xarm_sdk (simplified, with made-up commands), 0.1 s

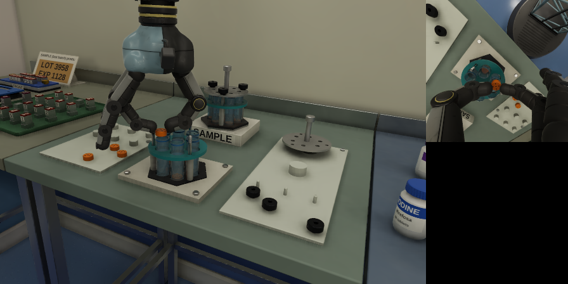R 390 -262 96, 0 0 -100, -44 90 0, 12, tips 0 -20 158, 30 95 176, 0 15 160, -30 95 176. Camera -119 -462 295, 91 18 -37, 21 -98 4
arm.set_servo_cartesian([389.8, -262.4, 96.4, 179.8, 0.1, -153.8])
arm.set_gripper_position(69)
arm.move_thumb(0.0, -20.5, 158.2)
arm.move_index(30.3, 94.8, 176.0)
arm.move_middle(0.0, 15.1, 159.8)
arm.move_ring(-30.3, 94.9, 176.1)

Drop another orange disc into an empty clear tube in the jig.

arm.set_servo_cartesian([392.0, -263.6, 91.5, 179.8, 0.1, -153.7])
arm.set_gripper_position(0)
arm.move_thumb(0.0, -16.2, 155.8)
arm.move_index(30.3, 94.6, 176.1)
arm.move_middle(0.0, 7.1, 155.8)
arm.move_ring(-30.3, 95.7, 175.8)
